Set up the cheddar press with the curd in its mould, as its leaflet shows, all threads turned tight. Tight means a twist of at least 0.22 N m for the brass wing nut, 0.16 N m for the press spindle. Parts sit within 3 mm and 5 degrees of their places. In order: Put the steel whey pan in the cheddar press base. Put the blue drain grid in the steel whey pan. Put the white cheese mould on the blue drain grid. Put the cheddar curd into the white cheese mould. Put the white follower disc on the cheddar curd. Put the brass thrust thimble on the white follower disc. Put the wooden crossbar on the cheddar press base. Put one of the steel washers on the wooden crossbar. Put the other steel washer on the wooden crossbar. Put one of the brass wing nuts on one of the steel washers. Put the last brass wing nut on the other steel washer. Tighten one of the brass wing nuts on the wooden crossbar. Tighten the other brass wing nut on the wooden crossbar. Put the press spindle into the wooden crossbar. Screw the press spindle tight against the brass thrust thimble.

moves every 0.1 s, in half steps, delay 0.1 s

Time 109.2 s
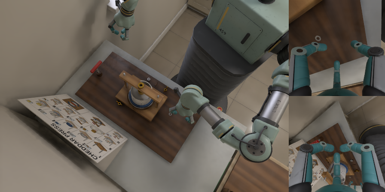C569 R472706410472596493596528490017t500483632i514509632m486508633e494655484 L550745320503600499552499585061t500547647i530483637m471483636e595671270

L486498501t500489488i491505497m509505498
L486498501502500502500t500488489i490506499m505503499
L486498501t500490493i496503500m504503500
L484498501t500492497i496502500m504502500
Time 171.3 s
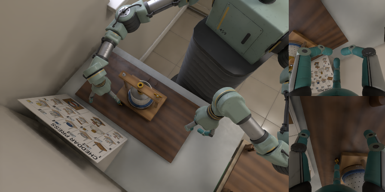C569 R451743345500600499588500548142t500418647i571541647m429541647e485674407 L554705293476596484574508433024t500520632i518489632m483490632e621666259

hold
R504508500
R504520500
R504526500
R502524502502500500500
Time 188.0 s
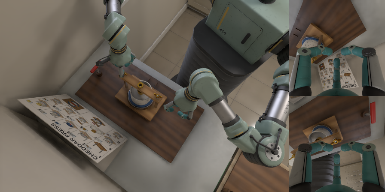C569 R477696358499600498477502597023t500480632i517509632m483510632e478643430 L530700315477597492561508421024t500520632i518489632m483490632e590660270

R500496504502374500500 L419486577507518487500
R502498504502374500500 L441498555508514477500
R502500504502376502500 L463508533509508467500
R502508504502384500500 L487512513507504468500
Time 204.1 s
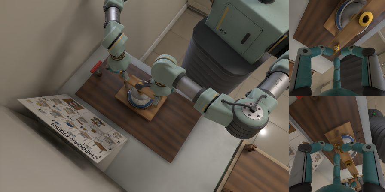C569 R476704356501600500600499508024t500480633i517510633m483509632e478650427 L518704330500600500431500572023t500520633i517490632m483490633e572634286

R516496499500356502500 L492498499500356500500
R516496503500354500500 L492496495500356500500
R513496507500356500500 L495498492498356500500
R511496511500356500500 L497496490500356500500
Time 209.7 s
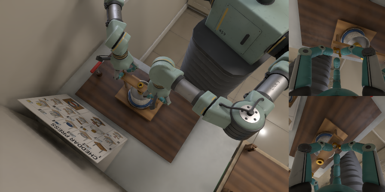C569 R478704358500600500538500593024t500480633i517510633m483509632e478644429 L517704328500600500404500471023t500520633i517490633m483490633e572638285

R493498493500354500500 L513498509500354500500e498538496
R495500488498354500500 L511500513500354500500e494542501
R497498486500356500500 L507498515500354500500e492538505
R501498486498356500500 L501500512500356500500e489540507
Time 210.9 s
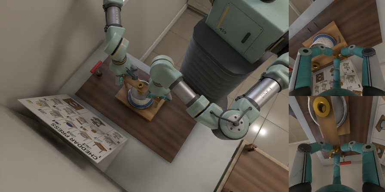C569 R477708354500600500403500476024t500480633i517510633m483509632e479636424 L517708332500600500579500439023t500520633i517490633m483490633e570656286

hold
R500496502500550500500 L506498499500550502500
R496496504500600500500 L510498497500598502500
R493496507500636500500 L513496493500636502500
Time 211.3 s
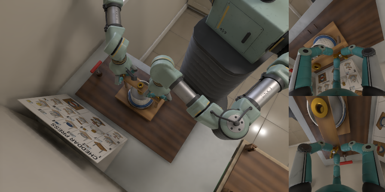C569 R477708355500600500400500490024t500480633i517510633m483509632e479636424 L517708332500600500570500429023t500520633i517490633m483490633e570655286

R495498510500644500500 L515496491500644500500
R499498512500644500500 L511496491500646500500
R501498512500646500500m499500500 L509498491500644500500
R503498512500644500500t500501500 L505498488500644500500m501500499
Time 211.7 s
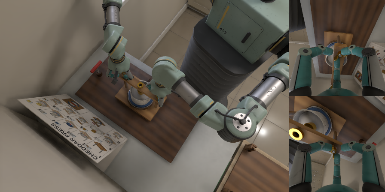C569 R475708356500600499428501570024t500479633i517510633m484510632e479639426 L519708330500600500490500400024t500520633i517490633m482490633e572648284

R505498512500644500500 L503496488500644500500
R507498513502644500500 L501496488500646500500
R509498511502646500500m498499501 L499498490500646500500t500500499
R511498509500646500500t500502499 L495498492502646500500
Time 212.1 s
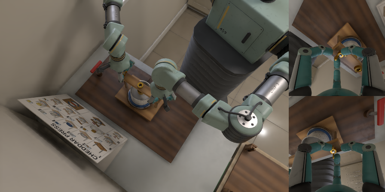C569 R476708358500600500508500600024t500479633i517510633m483510632e478643429 L519708328500600500417500444024t500520633i517490633m482490633e573642284

R513498507500646500500 L493498493502644500500m502500499
R516498505500646500500 L492496495502644502500
R516498501500646500500 L492496497500644502500
R516498499500644500500m499500500 L492496501500646502500e491490511
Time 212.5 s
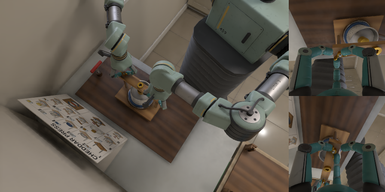C569 R478708359500600499588500547024t500480633i517510633m482510633e478649430 L517708327500600501408500539024t500520632i517490633m483490632e572635285

R514498497500644500500e501540488 L492498503500646502500e489490513
R515496493500644498500 L494498505500646500500e491488513
R513498491500646498500 L493496507500646500500t500500501
R511498489500646500500m500499499 L497496510500646500500
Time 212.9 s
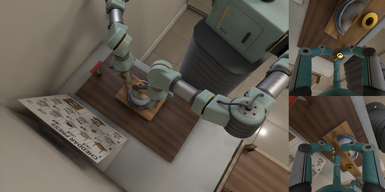C569 R480708359500600499596500472024t500480633i517510633m482510633e478654430 L515708327500600500462500592023t500520632i517490633m483490632e571634287

R507498489502646500500 L499496512502644500500
R505496488502644500500 L501498512502644502500m501501500
R503496488500636500500m500499500 L503498512502636502500
R503496492500596500500 L503496508500596502500
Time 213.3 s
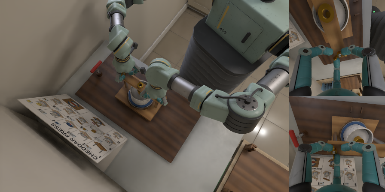C569 R480708357500600500539500408024t500480632i517510633m482511632e479660427 L514708329500600500547499588023t500520633i517490633m483490632e570630290

R502494496500540500500m501498500 L504494502500542500500
R504488504500464500500 L504488496500466500500
R505482508500406500500 L503484492500406500500
R503476512498368502500 L505478488500368500500
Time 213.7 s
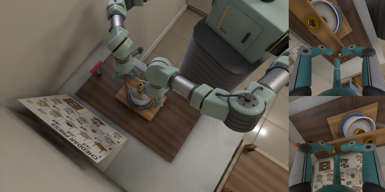C569 R480707356500600500532500405023t500481632i517510633m483509633e479660426 L514707329500600501554499584023t500520633i517490633m483490633e570629290

R501474512500358502500t500499500m500501500 L507476489500356500500m500499500
R497480510500356500500 L511480489500354500500
R493488507500356500500 L515488493500356500500m499500500e507518487
R490496505500354500500 L518496498500356498500m499500500
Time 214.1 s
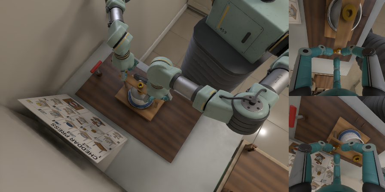C569 R480704358500600500589500454023t500480632i517510633m483510633e478654428 L515704328500600500480500598023t500520633i517490633m483490633e571629288

R490498501500354500500 L518498502500356500500
R490496495500356500500 L516498505500354500500
R493496491500356500500 L513498509500354500500
R497496490500356500500 L509498511500354498500
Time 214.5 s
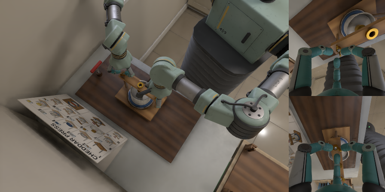C569 R477704358501600500592500540024t500480632i517510633m483510633e478647429 L517704328500600500411500546023t500520633i517490633m483490633e573632286

R501496488500354502500 L505498512500356498500
R505496488498356500500 L501498512500356500500
R507496489498356500500 L497498512498356500500
R511498491500356500500 L493498509500354500500e487534507
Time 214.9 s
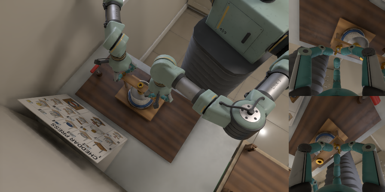C569 R477704356500600500527500596024t500480632i517510633m483510633e478642427 L517704330500600501408500461023t500520633i517490633m483490633e572636286

R515496493500354502500 L490498505500354500500e487538507
R518498498500354502500 L488498499500354500500
R518496502498356500500e502486498 L490498495500356500500
R515500507500356500500e502490500 L493500491500356500500
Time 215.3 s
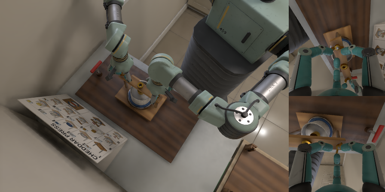C569 R479704355500600500442500582024t500480632i517510633m483510633e479638425 L515704331500600500473500404023t500520633i517490633m483490633e570641286

R511504511500356500500 L497506490500356500500
R507516513500354500500 L501516488500356500500
R505524510500364500500 L505524488500364500500
R503520508500404500500 L505522490500404500500
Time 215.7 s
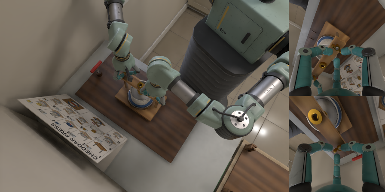C569 R480706357500600500400500507024t500480632i517510633m483510633e479636427 L514706329500600500557500418023t500520633i517490633m483490633e570648286

R504510504 L504510496500452500500
L504500500500486500500
L504496500
R504498500500500500500
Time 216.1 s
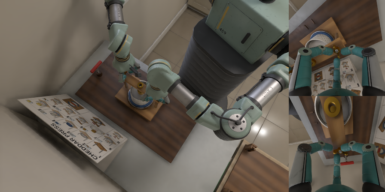C569 R480708358500600499403500476024t500480632i517510633m483510633e479636427 L514708328500600500580500440023t500520633i517490633m483490633e571653286

hold
hold
R504496494500548500500 L502498504500550500500
R503496490500598500500 L501498508500600500500
R501496488500634500500 L503498512500636500500
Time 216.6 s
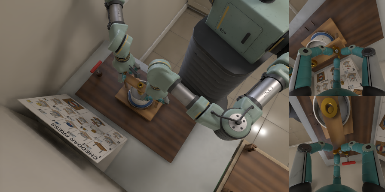C569 R480708357500600500400500490024t500480632i517510633m483510633e479636427 L514708328500600500570500429023t500520633i517490633m483490633e571652286

R499498490500642500500 L505498512500642500500
R499498490500642500500 L507498513500644500500
R497498492500644500500 L509496511500646500500
R495498494500642500500i500502500 L513498509502646500500t500500499
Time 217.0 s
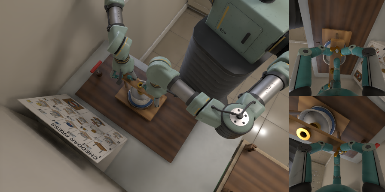C569 R480708355500600499427501569024t500480632i518509633m483511633e479639426 L514708331501600500491500400024t500520633i516490633m483490633e570646287

R492498497500644500500m500499500 L513498507502646500500i501501500
R490498499500642500500 L516498503502644500500t500499499
R490498501500644500500i499502500 L516496501500644502500i502501500
R492498505500642500500i499503500 L516496499500644502500
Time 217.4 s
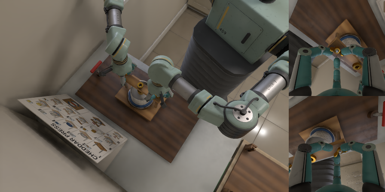C569 R478708354500600499506501600024t500480632i518509632m482511633e478643425 L516708332501600500417501444024t500521633i517490633m483490633e570640287

R493498507500644500500m500499499 L514498497500646500500t500498499
R495498510500644500500e498534502 L513498493500646500500
R497496510500644500500e500536504 L513498491500644500500
R499496510500642500500m501499500 L511496489502644500500e506488495
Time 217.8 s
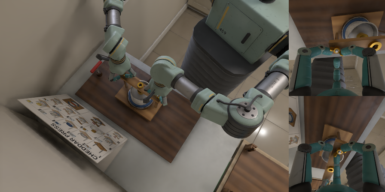C569 R476709356500600499587500550024t500480632i517510632m482510632e478650427 L518708331500600500408500540024t500520632i518490633m483490633e571634287

R501496512500642500500i500502501 L507496489502644500500
R505498512500642500500 L505498486502646500500
R507498513500644498500i500502501 L501498488500646502500
R509498511500642498500 L499498488500646502500i500501500
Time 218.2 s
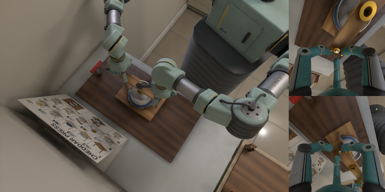C569 R475709358500600499597500476024t500480632i517510633m482510633e478654428 L519708329501600501462500592024t500520632i518490633m483490633e572632286

R509498509500642498500 L497498490500644502500
R511498507502642500500m502498499 L495498492500644500500
R514498505502636500500 L495496494500636500500t500499500
R512496503502596500500 L496496496500596500500
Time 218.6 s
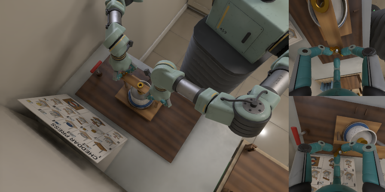C569 R477709359500600499545499411025t500480632i517511633m482511633e479659429 L518708327500600500547500588024t500520632i517490633m483490633e573629287

R506494501500542500500 L500494498500542500500
R500488500500470500500i501500500 L506490503500470500500
R496482498500414500500 L510482505500416500500
R494476496500382500500i500499499 L512476505500382500500
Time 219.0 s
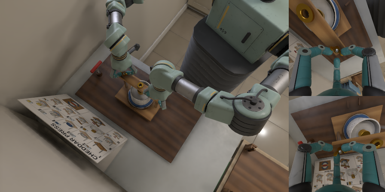C569 R477708359500600500528500404024t500480632i518511633m483509633e479662429 L517708327500600500562500578024t500519633i518490633m483490633e572628288

R497474494500372500500m500500499 L512474505500372500500
R501480492500370502500m499501500 L505482506500372500500t500501500i499500500
R506488495498370502500 L499490506500372500500
R512496497500370500500 L494496501500370500500
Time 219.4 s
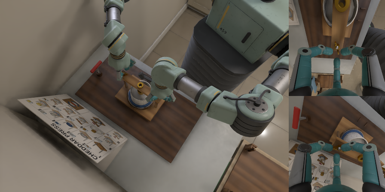C569 R476704358500600500587500451024t500480632i518510632m483509632e478653428 L518704328500600500490500600024t500520632i518491633m483490633e573627287

R512498503500372500500 L494498497500370500500
R511496507500370500500 L497498494500370500500e496526496
R507498511500370500500 L501498490500370500500
R501500506500370500500 L507500493500370500500
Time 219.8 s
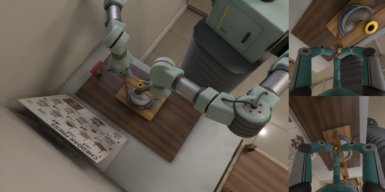C569 R477704359500600500596500528024t500480632i518510632m483509632e478648429 L517704328500600501422500563024t500520633i517490633m483490633e573630287

R496504502500372500500 L512506499500370500500
R494516497500372500500 L514516503498370500500
R494524496498378500500 L511526507500378500500
R498520496498414500500 L508520505500414500500
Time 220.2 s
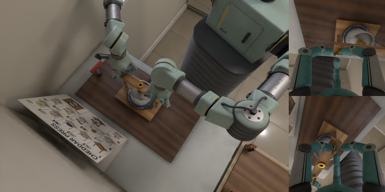C569 R477706359500600500548500588024t500480632i518510632m483509632e478644430 L518706327500600500401500489024t500520633i517490633m483490633e573634285

R500508498 L506510503
R502498500500488502500
R504496500
hold
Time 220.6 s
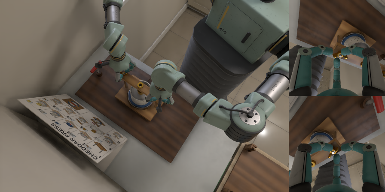C569 R476709359500600500521500598024t500480632i518510632m483509632e478644429 L518708328500600500408500461024t500520633i517490633m483490633e573638284

R504498500500508500500 L502498500500508500500
R506498501500546500500e500516498 L500498496500544500500
R508496503500588500500 L499498494500588500500
R512496505500618500500 L497498494500618500500
